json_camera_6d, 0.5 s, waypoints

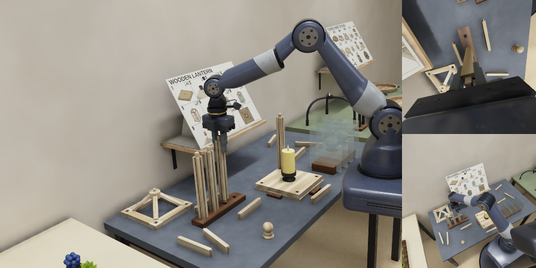R 69 50 1445, 9 95 31, 75 14 -65, 24. Base. Camera 1462, -9 -95 -31
{"arm": {"position": [0.069, 0.050, 1.445], "rotation": [0.659, -0.294, 0.693, 0.747, 0.142, -0.650], "gripper": 0.024}, "base": [0.000, 0.000, 0.000]}

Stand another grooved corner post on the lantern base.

{"arm": {"position": [0.170, -0.005, 1.454], "rotation": [0.902, -0.213, 0.377, 0.422, 0.243, -0.873], "gripper": 0.000}, "base": [0.000, 0.000, 0.000]}
